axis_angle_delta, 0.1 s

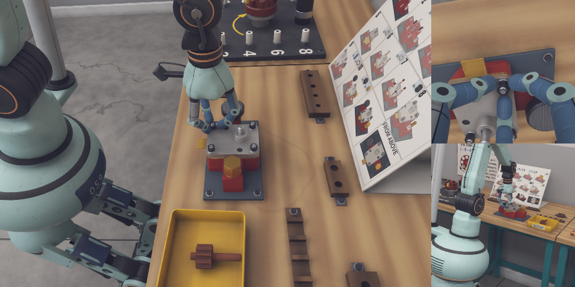R 346 31 896, 0 0 -100, 52 85 0, 17, tips 0 -17 146, 15 7 146, -13 10 145. Base. Camera 467 -460 1359, -16 67 -72, 98 17 -7

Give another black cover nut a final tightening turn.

position: 0.0 0.0 0.6; gripper: 2.0; thumb: 0.0 -0.1 0.1; index: 0.1 0.1 0.1; middle: -0.1 0.0 0.1
base: 0.0 0.0 0.0
